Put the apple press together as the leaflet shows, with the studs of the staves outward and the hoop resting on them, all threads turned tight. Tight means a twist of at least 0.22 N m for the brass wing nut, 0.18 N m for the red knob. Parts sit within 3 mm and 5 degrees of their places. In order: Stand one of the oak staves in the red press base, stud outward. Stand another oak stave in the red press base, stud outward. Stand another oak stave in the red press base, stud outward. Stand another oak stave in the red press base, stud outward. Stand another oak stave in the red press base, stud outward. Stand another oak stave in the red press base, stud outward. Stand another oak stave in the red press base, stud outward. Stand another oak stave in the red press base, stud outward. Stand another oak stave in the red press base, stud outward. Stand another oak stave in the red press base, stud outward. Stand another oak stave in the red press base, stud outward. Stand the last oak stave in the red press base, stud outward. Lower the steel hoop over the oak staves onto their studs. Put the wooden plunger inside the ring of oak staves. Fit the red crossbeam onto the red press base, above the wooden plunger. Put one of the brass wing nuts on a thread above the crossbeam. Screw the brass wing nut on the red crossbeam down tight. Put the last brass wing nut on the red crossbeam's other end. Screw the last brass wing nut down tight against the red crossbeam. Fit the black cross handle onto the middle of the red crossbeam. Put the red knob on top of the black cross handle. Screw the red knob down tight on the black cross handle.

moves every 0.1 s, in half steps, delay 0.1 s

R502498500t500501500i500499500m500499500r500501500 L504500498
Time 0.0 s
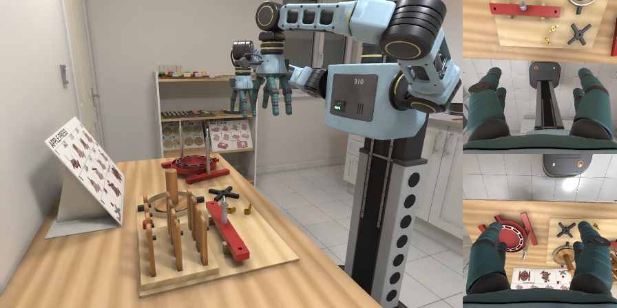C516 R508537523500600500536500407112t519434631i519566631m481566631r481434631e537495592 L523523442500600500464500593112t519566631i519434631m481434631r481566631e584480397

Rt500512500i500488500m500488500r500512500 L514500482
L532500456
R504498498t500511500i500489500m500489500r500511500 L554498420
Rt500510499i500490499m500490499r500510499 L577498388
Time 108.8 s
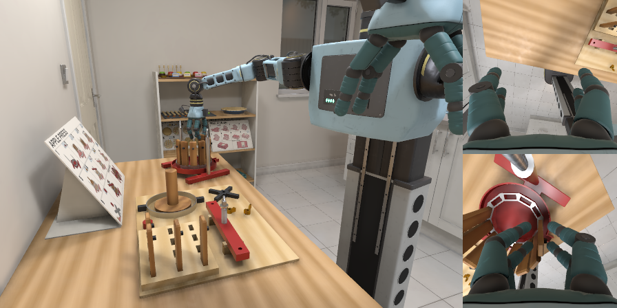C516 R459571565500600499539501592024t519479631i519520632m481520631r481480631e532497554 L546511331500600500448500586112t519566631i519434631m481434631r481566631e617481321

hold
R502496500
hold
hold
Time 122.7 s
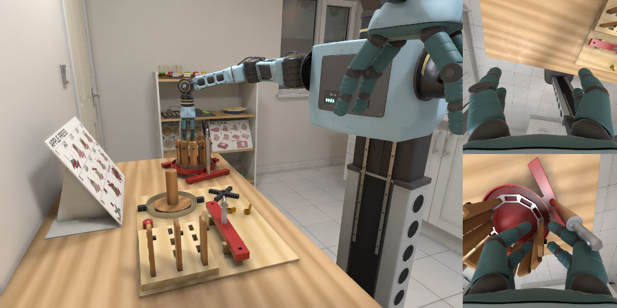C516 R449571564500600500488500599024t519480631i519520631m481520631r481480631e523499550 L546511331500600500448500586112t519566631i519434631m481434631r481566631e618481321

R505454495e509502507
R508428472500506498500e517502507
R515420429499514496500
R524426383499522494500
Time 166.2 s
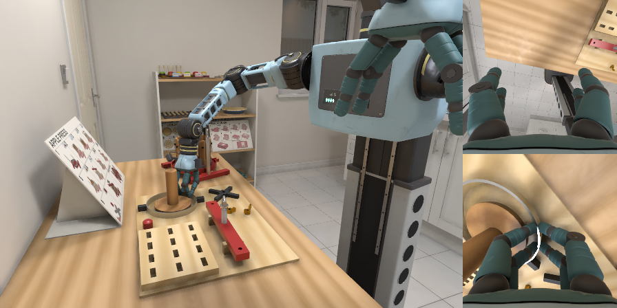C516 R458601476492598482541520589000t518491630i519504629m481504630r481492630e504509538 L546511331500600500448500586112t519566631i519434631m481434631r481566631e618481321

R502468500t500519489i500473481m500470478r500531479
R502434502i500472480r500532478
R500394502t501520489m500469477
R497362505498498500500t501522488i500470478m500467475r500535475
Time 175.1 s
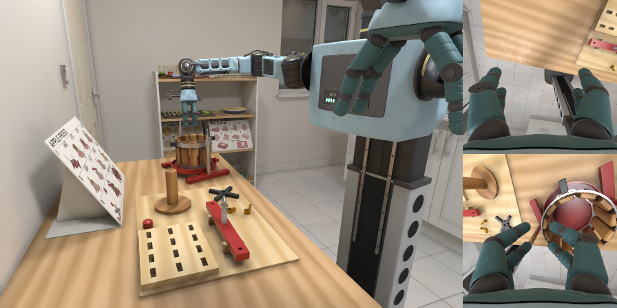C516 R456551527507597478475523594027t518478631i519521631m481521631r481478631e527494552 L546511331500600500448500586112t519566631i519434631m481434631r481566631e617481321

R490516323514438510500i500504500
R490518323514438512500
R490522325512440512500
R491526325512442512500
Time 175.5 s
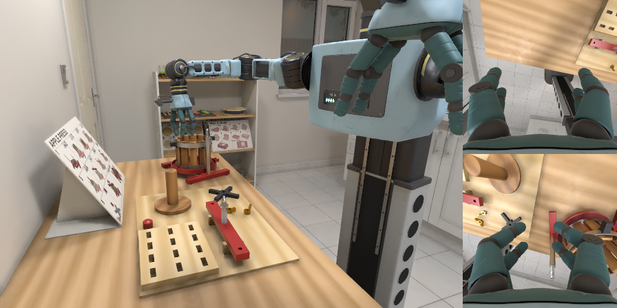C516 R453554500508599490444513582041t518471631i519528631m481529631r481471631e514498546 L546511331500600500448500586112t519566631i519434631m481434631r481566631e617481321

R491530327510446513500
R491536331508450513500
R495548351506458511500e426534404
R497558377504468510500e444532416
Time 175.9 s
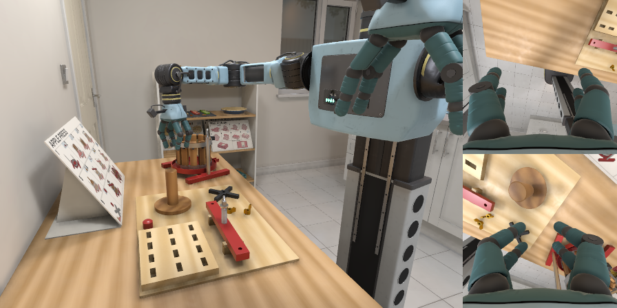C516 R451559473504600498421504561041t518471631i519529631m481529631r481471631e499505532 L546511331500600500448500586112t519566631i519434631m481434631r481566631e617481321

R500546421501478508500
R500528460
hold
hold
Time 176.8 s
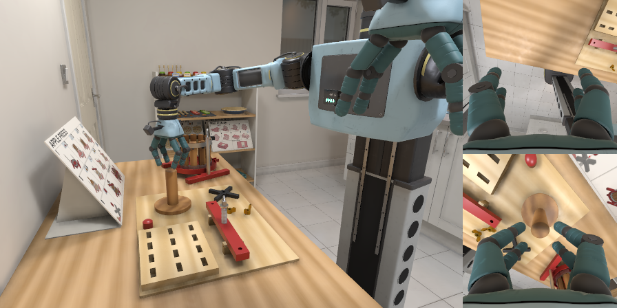C516 R450567457500600500412500548041t518471631i519529631m481529631r481471631e492509521 L546511331500600500448500586112t519566631i519434631m481434631r481566631e618481321

R501500504
hold
hold
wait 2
R502530502
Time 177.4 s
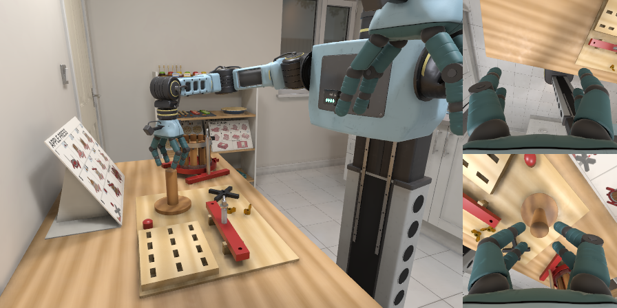C516 R450567457500600500413500548041t518471631i519529631m481529631r481471631e492509522 L546511331500600500448500586112t519566631i519434631m481434631r481566631e618481321

R502558502
R502570502
R502562502t500504500i500495500m500495500r500504500
R502540502500500500500
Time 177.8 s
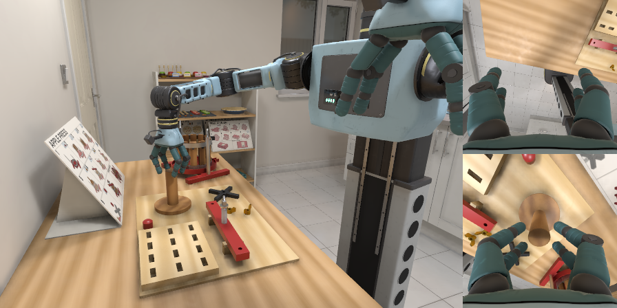C516 R450575457500600500413500548041t518471631i519529631m481529631r481471631e492511521 L546511331500600500448500586112t519566631i519434631m481434631r481566631e618481321

Rt500504500i500495500m500495500r500504500
Rt500504500i500495500m500495500r500504500
Rt500504500i500495500m500495500r500504500
Rt500504500i500495500m500495500r500504500
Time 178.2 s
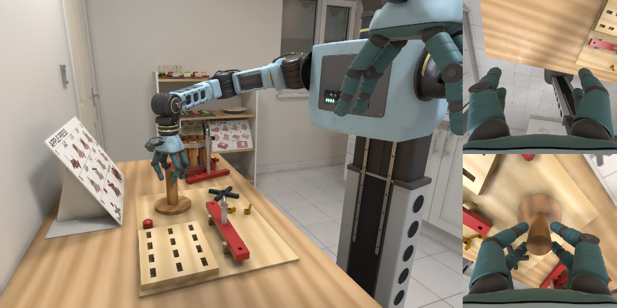C516 R450579457500600500413500548030t518477631i519523631m481523631r481476631e492513521 L546511331500600500448500586112t519566631i519434631m481434631r481566631e618481321

Rt500504500i500495500m500495500r500504500
Rt500504500i500495500m500495500r500504500
Rt500504500i500495500m500495500r500504500
Rt500502500i500495500m500495500r500504500
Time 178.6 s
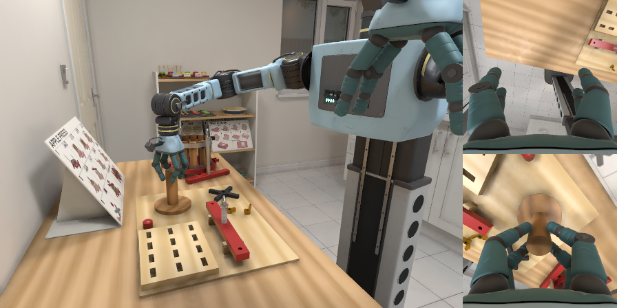C516 R450579457500600500413500548020t518481631i519517631m481517631r481480631e492513521 L546511331500600500448500586112t519566631i519434631m481434631r481566631e618481321

Rt500499500i500501500m500495500r500504500
Ri500501500m500497500r500504500
Rt500504499i500493498m500494498r500504499
Rt500511496i500482493m500486493r500513494
Rt500516494i500475489m500478489r500520491
Rr500520491
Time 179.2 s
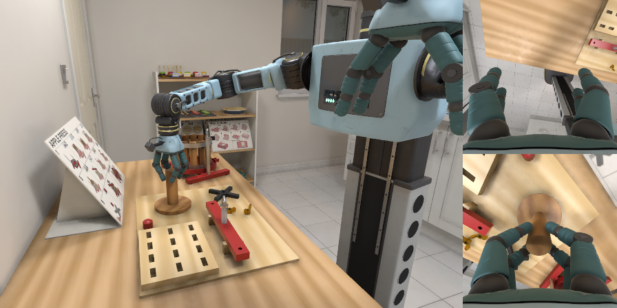C516 R450579457500600500413500549016t518483631i519515631m481512631r481485630e492513521 L546511331500600500448500586112t519566631i519434631m481434631r481566631e618481321

Ri500479490m500481491
Ri500480490m500482491
R502494502
R502470502500502500500
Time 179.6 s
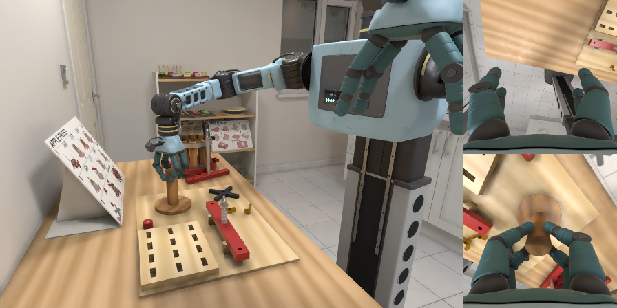C516 R450579457500600500413500548012t519484630i519513630m481511630r481486630e492513521 L546511331500600500448500586112t519566631i519434631m481434631r481566631e618481321

R497440509500504500500
R487410532500512500500
R474390563500520500500
R464388593500528500500t499515494i500477488m500479489r500522489
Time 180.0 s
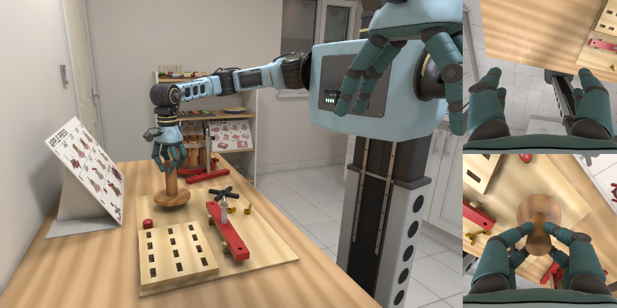C516 R449570460500600500414500552012t519484630i519513630m481511630r481486630e492511522 L546511331500600500448500586112t519566631i519434631m481434631r481566631e618481321

R462392615500534500500t499517493i500474486m500477487r500524487
R466402631500538500500t499518491i500472483m500474484r500527485
R471408638500542500500m500474485
R480416645502544500500t499518492
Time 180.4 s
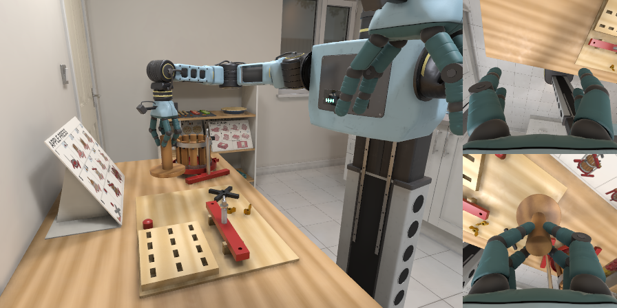C516 R443554477500600500425500566011t519485629i519512630m481510630r481487629e497505530 L546511331500600500448500586112t519566631i519434631m481434631r481566631e618481321

R489422650502546500500
R498426654502548500500
R508432655502548500500
R519436657502546500500
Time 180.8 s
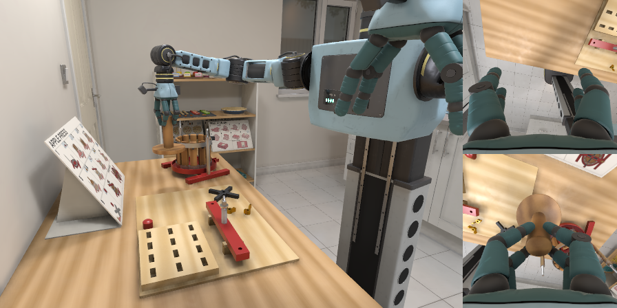C516 R441542500500600500443500583011t519485629i519512630m481510630r481487629e504501538 L546511331500600500448500586112t519566631i519434631m481434631r481566631e618481321

R529444657502546500500
R541452657500544500500
R553462656500542500500e572488543
R564480650502538500500
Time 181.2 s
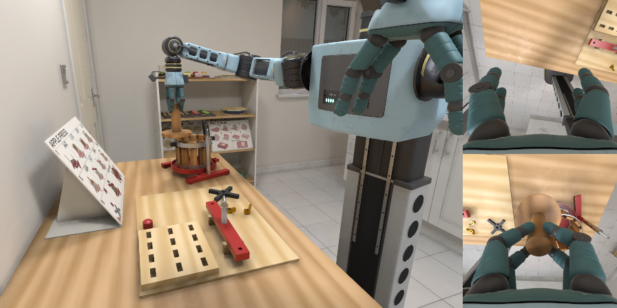C516 R445533525500600500465500594011t519485629i519512630m481510630r481487629e515497546 L546511331500600500448500586112t519566631i519434631m481434631r481566631e617481321

R568500637502532498500
R559524602502526498500
R543540566500518500500
R525534532500510500500
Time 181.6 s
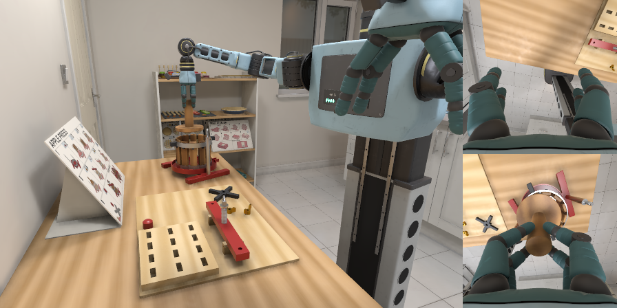C516 R454534545500600500482500598011t519485629i519512630m481510630r481487630e527495552 L546511331500600500448500586112t519566631i519434631m481434631r481566631e617481321

hold
R507506503
hold
hold
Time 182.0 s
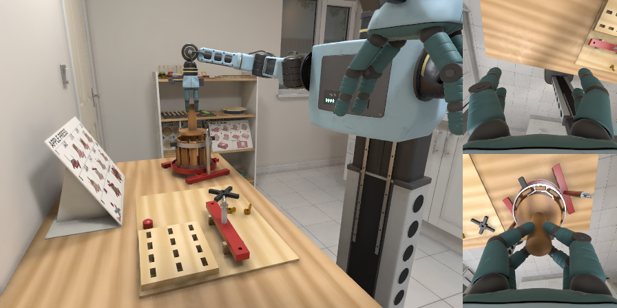C516 R456538548500600500485500599011t519485629i519512630m481510630r481487630e531495553 L546511331500600500448500586112t519566631i519434631m481434631r481566631e617481321

hold
hold
hold
R504496497
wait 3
R504502499502500500500t499517492i501472483m501474485r501526485
R504510499i501472483m501474485r501526485
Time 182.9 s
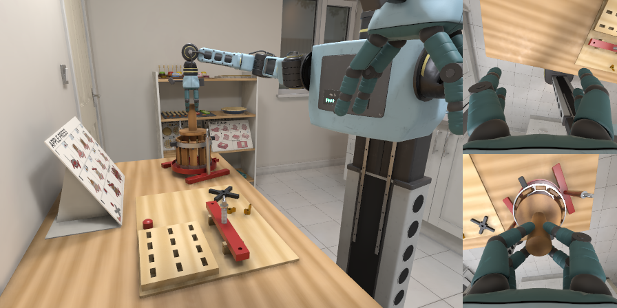C516 R456538547500600500485500599011t519485629i519512630m481510630r481487630e531495553 L546511331500600500448500586112t519566631i519434631m481434631r481566631e617481321

R504514499i501472483m501474485r501526485
R504520501502500500500i501472483m501475485r501526485
R502536502i501472483m501475485r501526485
R502554500i501472483m501475485r501526485
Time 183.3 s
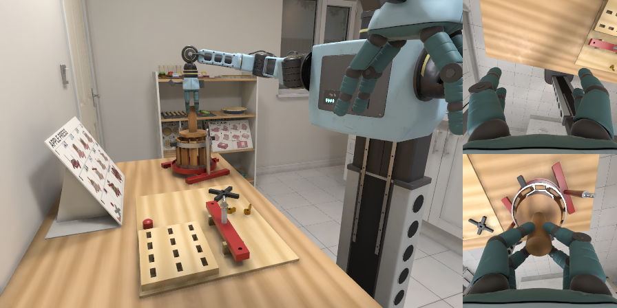C516 R456540547501600501485499599011t519485629i519512630m481510630r481487629e532495553 L546511331500600500448500586112t519566631i519434631m481434631r481566631e617481321

R502572500i501472483m501475485r501526485
R504582499i501472483m501475485r501526485
R504586499500500502500i501472483m501475485r501526485e498506500
R504586499i501472483m502475485r502526485e498510500
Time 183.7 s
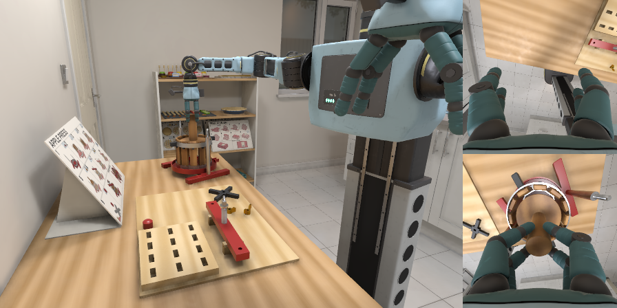C516 R456551548501600501485499599011t519485629i519512630m481510630r481487629e532495553 L546511331500600500448500586112t519566631i519434631m481434631r481566631e617481321

R504574499i502472483m502475485r502526485
R504560499i502472483m502475485r502526485
R504538499i502472483m502475485r502526485
Ri502472483m502475485r502526485
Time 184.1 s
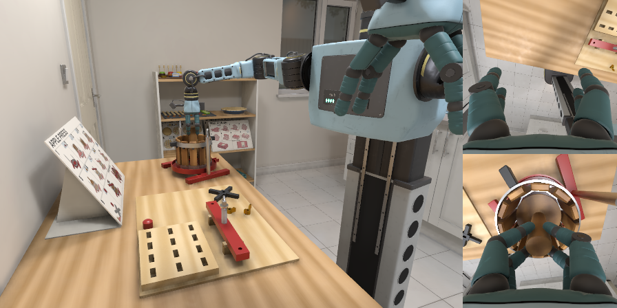C516 R456563548500600501485499599011t519485629i519512630m481510630r481487629e531496553 L546511331500600500448500586112t519566631i519434631m481434631r481566631e617482321

Ri502472483m502475485r502526485
Ri502472483m502475485r502526485
Ri502472483m502475485r502526485
Ri502472483m502475485r502526485
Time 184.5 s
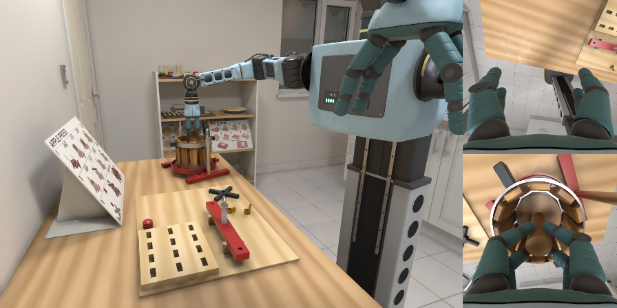C516 R456566548500600501485499599011t519485629i519512630m481510630r481487629e531496553 L546511331500600500448500586112t519566631i519434631m481434631r481566631e617482321

Ri502471483m502475485r502526485
R502500500i502471483m502475485r502526485
R502504500i502471483m502475486r502526486
R502508500i502471483m502475486r502526486
R502510500i502471483m502475486r502526486
R502510500i502471483m502475486r502526486
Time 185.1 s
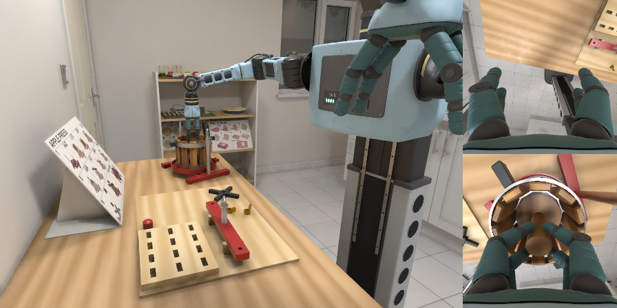C516 R456567548500600501485499599011t519485629i519512630m481510630r481487629e531496553 L546511331500600500448500586112t519566631i519434631m481434631r481566631e617482321

R502510500i502471483m502475486r502526486
R504510499i502471483m502475486r502526486
R504510497i502471483m502475486r502526486
R504510497i502471483m502475486r502526486
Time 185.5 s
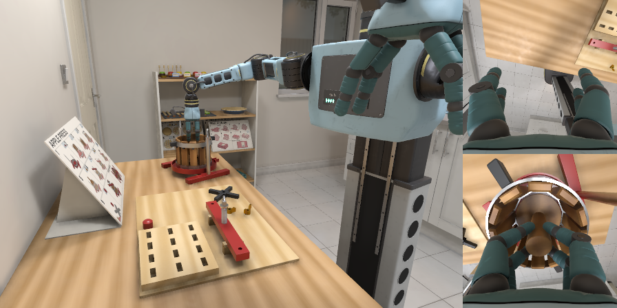C516 R456569548500600501485499599011t519485629i519512630m481510630r481487629e530496553 L546511331500600500448500586112t519566631i519434631m481434631r481566631e617482321

R502510498i502471483m502475486r502526486
R502510500i502471483m502475486r502526486
R502510500i502471483m502475486r502526486
R504510499i502471483m502475486r502526486
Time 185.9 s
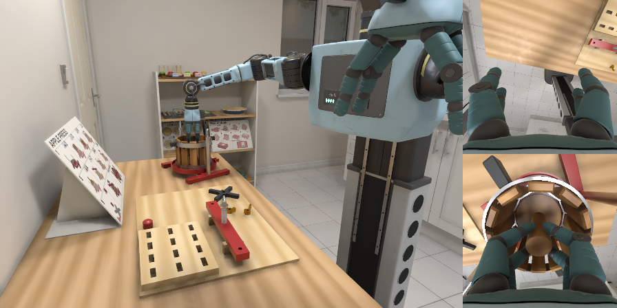C516 R456572548500600501485499599011t519485629i519512630m481510630r481487629e530497553 L546511331500600500448500586112t519566631i519434631m481434631r481566631e617482321

R504510499i502471483m502475486r502526486
R504510499i502471483m502475486r502526486
R502510500i502471483m502475486r502526486
R502506500i502471483m502475486r502526486
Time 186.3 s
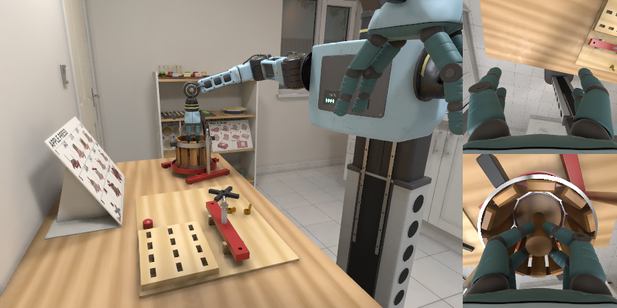C516 R456574548500600501485499599011t519485629i519512630m481510630r481487629e529497553 L546511331500600500448500586112t519566631i519434631m481434631r481566631e617482321

Ri502471483m503475486r502526486
Ri502471483m503475486r503526486
Rt498517493i503471483m503475486r503526486
Ri503471483m503475486r503526486
R502498500i503471483m503475486r503526486
Ri503471483m503475486r503526486
Ri503471483m503475486r503526486
Ri503471482m503475485r503526485
Ri503471482m503475485r503526485
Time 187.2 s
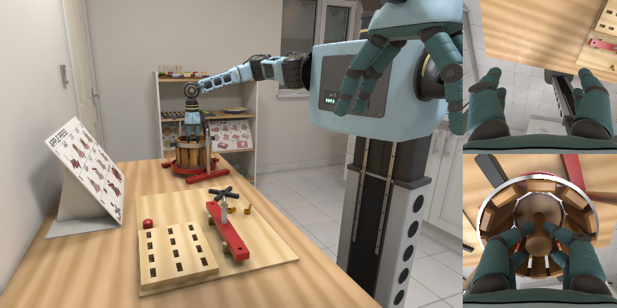C516 R456574548500600501485499599012t519485630i519513631m481511630r481486630e529497553 L546511331500600500448500586112t519566631i519434631m481434631r481566631e617482321

Ri503471483m503475486r503526486
Rt499510496i502483492m502485493r502515493
Rt500501500i500498500m500499500r500501500
Rt500498500i500502500m500502500r500498500
Rt500496500i500504500m500504500r500496500
Rt500491500i500511500m500512500r500491500
Rt499489501i500513500m500514500r500489501
Rt499491501i500511500m500513500r500489501
Rt500497501i500505500m500506500r500495501
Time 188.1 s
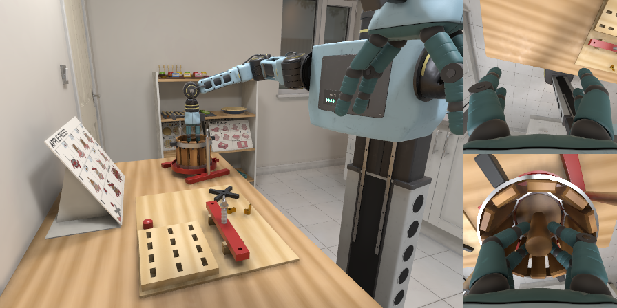C516 R456574548500600501485499599030t519476630i519522631m481521631r481478630e529497553 L546511331500600500448500586112t519566631i519434631m481434631r481566631e617482321

Rt500501500i500501500r500499500
Ri500499500m500499500r500501500
Rt500501500
hold
R502484500
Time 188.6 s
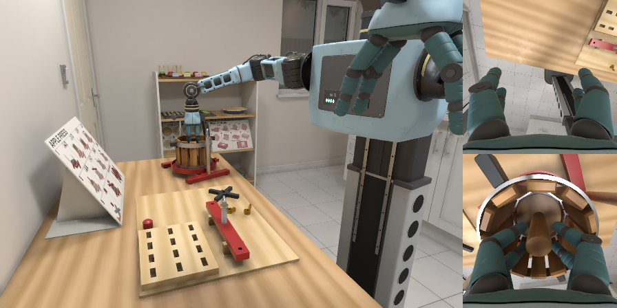C516 R456574548500600501485499599037t519474631i519526631m481526631r481474631e529497553 L546511331500600500448500586112t519566631i519434631m481434631r481566631e617482321

R502456500
R507422491500504500500t500492500i500508500m500508500r500492500
R511390470500514500500
R521382438500522500500
